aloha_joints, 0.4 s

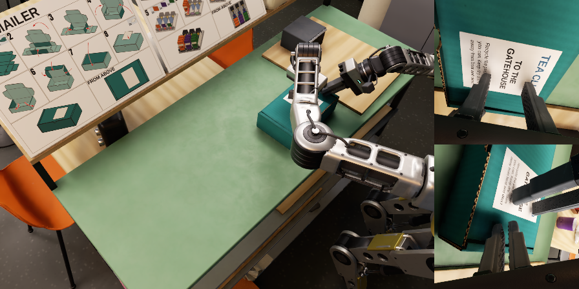R joints 38 33 -47 125 34 -74 118, 459 -43 81, 60 45 -66, 53 39 75, 7. L joints 87 21 -87 80 95 -76 -36, 499 6 81, 2 -30 -95, 100 -7 4, 40. Torso joints 384. Base. Camera 183 797 925, 38 -44 -81, -76 -65 0
[1.518, 0.358, -1.523, 1.404, 1.663, -1.318, -0.621, 0.36, 0.664, 0.574, -0.828, 2.184, 0.586, -1.297, 2.061, 0.06, 0.384, 0.000, 0.000, 0.000]

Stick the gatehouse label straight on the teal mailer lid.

[1.505, 0.437, -1.522, 1.539, 1.646, -1.305, -0.563, 0.36, 0.660, 0.566, -0.840, 2.161, 0.578, -1.296, 2.059, 0.08, 0.384, 0.000, 0.000, 0.000]
